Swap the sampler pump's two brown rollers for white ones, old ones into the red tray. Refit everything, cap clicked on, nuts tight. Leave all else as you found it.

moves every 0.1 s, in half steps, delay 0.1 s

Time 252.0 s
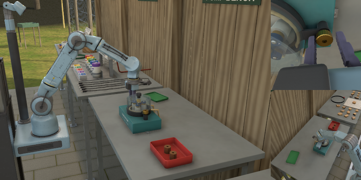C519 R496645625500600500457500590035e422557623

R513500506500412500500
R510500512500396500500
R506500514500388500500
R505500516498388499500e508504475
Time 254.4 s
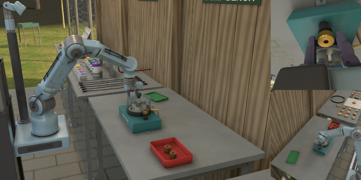C519 R491645626500600500588500547035e425561590

R510500494499426502500
R509500500502452501485
R504500500502476501500
hold
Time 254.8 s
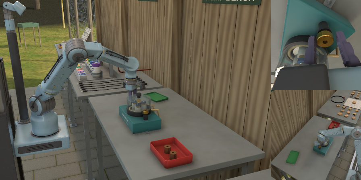C519 R493645625500600500550500587035e427565585

hold
hold
hold
hold
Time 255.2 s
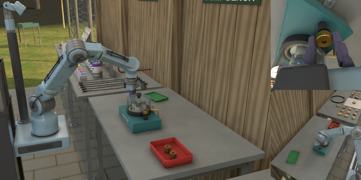C519 R493645625499600500547500588029e427565585

hold
R496500503500532500500
R493502505500564500500
R492502507498584499500
R491502509498596499500e489484526
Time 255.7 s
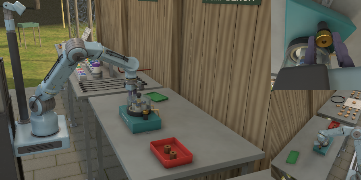C519 R492645626499600500566500575029e427564587

R495500511498604499500e491486527
R496500512500606500500e492488530
R498500513500608500500e493488532
R501500512498608499500e495490533
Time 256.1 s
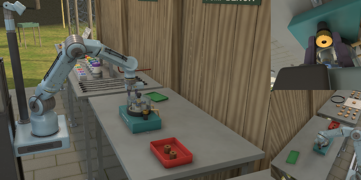C519 R491645628500600501600500509029e425561593

R504500511498606499500
R506500510500606500500
R509500509500608500500
R510500507498608499500
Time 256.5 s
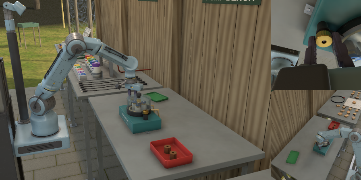C519 R492645631500600501576501435029e424559600

R512500504498608499500
R513500502500610500500
R513498500500612500500
R513498496500610500500e503500521
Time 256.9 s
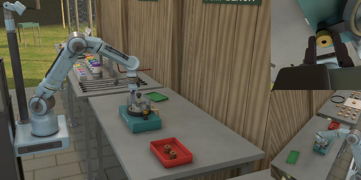C519 R494645632500600500504500400028e424558607

R513498493498612499500e502500519
R512498490498612499500
R508498488500612500500
R506498487500612500500
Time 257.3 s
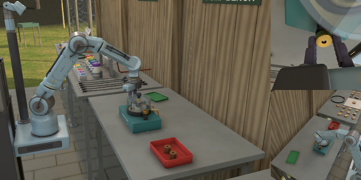C519 R497645631500600500428500430028e425559612

R503498486500612500500
R501498485500612500500
R498498486500606500500
R497498487500596500500
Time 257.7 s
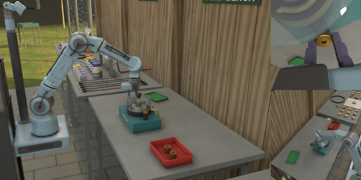C519 R498645628500600500400500508028e424558617

R496498491500584500500e495498511
R495498493500574500500
R495498493500562500500
R496498496500550500500
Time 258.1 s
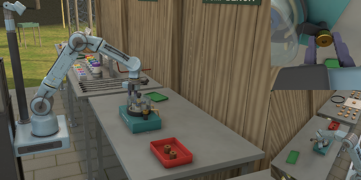C519 R497645626500600500424500565029e423558620

R497500496500536500500
hold
hold
hold
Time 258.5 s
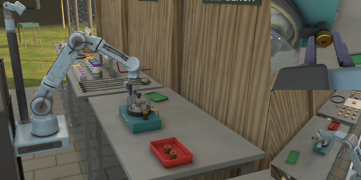C519 R496645625500600500443500582029e423558622

R500500500500502500510
R500500500500502500507
hold
hold
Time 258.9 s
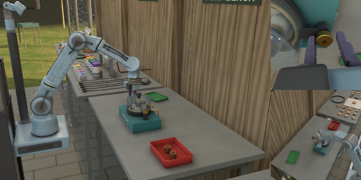C519 R496645625500600500444500583036e422558622

R501500498
R502498496
R503488495
R501472498
R492452498500486500536
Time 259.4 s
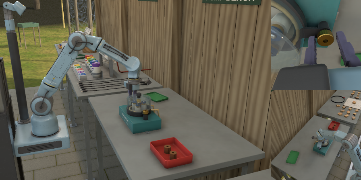C519 R497644625500600500444500583036e422558622

R477432493500458500500
R464420487500434500500
R456422485500422500500
R454430484500416500500
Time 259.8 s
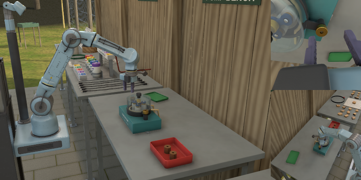C519 R492630623500600500423500564056e414553619

R452434485500416500500
R460446487499428502500
R470460489499444502500
R482478496500464500500
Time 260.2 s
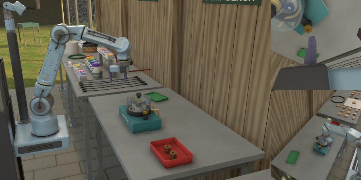C519 R483616620500600500400500509072e402547615

R492490498
hold
hold
hold
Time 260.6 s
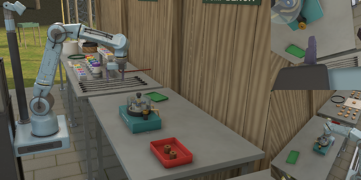C519 R480613619501600500400501493072e399546614

hold
hold
hold
hold
